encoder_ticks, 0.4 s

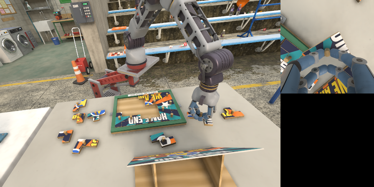R joints 29 47 83 1 50 -24, 847 -316 894, 0 1 -100, 99 -11 0, 8, tips 19 -12 146, 18 12 146, -18 6 144, -18 -6 144. Torso joints 414. Base. Camera 872 -768 1335, -48 63 -61, 83 55 -8
2382,2578,2996,2057,2619,1777,8,19,-12,146,18,12,146,-18,6,144,-18,-6,144,414,0,0,2048

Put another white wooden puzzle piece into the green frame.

2448,2478,3195,2050,2522,2074,0,19,0,141,18,-4,139,-18,-3,140,-18,3,139,414,0,0,2048
